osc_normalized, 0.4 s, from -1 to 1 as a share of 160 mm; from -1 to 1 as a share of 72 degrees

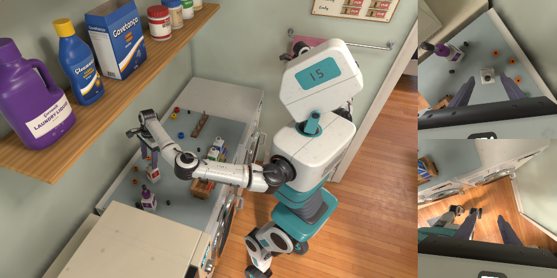R 330 -280 300, 0 0 -100, 0 -100 0, 62. L 573 462 155, 0 17 -99, 100 0 0, 75. Base. Camera -233 782 1121, 53 -46 -71, -67 -74 -1

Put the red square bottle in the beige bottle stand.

[0.000, 0.000, 0.000, 0.000, 0.000, 0.000, 0.03, 0.003, 0.001, -0.254, 0.000, 0.000, 0.000, -0.17, 0.000, 0.000, 0.000]
